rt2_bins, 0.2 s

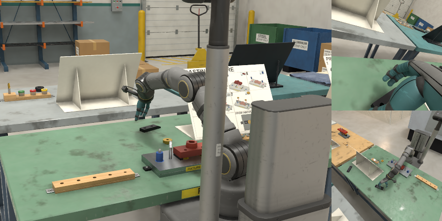R 681 43 68, 23 20 -95, 70 -71 2, 52, tips 13 7 105, 20 72 105, 5 73 105. Base. Camera -872 692 578, 86 -43 -28, -44 -90 2

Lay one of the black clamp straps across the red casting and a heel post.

0 130 114 128 110 142 200 117 128 131 128 128 127 128 128 127 128 128 128 128
